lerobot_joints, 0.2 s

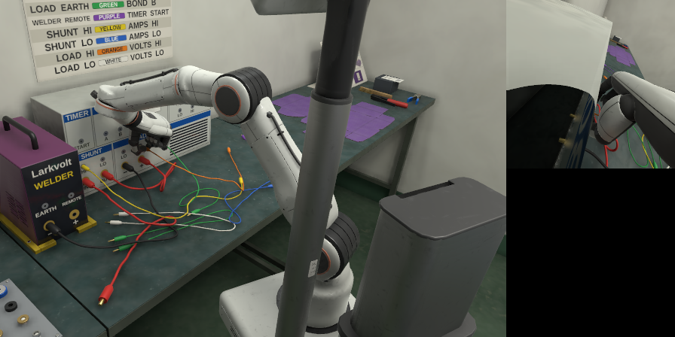R joints -29 35 77 -71 81 100, 748 196 98, 29 1 -96, 35 -93 9, 0, tips 24 52 155, 28 77 157, 9 64 89, -14 62 79, -32 60 71. Torso joints 410. Base. Camera -440 486 717, 75 -44 -49, -47 -88 8
{"j1.pos": -29.3, "j2.pos": 34.7, "j3.pos": 77.3, "j4.pos": -71.3, "j5.pos": 80.8, "j6.pos": 99.6, "grip.pos": 0, "thumb_x.pos": 24.4, "thumb_y.pos": 52.4, "thumb_z.pos": 154.6, "index_x.pos": 28.1, "index_y.pos": 77.1, "index_z.pos": 157.2, "middle_x.pos": 9.3, "middle_y.pos": 64.1, "middle_z.pos": 88.6, "ring_x.pos": -14.2, "ring_y.pos": 62.0, "ring_z.pos": 78.5, "little_x.pos": -31.5, "little_y.pos": 60.0, "little_z.pos": 71.2, "t1.pos": 409.7, "forward.pos": 0.0, "left.pos": 0.0, "turn_left.pos": 0.0}

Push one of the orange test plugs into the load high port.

{"j1.pos": -29.2, "j2.pos": 35.3, "j3.pos": 76.3, "j4.pos": -71.3, "j5.pos": 80.9, "j6.pos": 99.2, "grip.pos": 0, "thumb_x.pos": 26.2, "thumb_y.pos": 64.7, "thumb_z.pos": 148.6, "index_x.pos": 29.1, "index_y.pos": 65.1, "index_z.pos": 150.0, "middle_x.pos": 9.3, "middle_y.pos": 64.1, "middle_z.pos": 88.7, "ring_x.pos": -14.4, "ring_y.pos": 62.1, "ring_z.pos": 77.9, "little_x.pos": -30.7, "little_y.pos": 59.7, "little_z.pos": 72.0, "t1.pos": 409.7, "forward.pos": 0.2, "left.pos": 0.0, "turn_left.pos": 0.0}
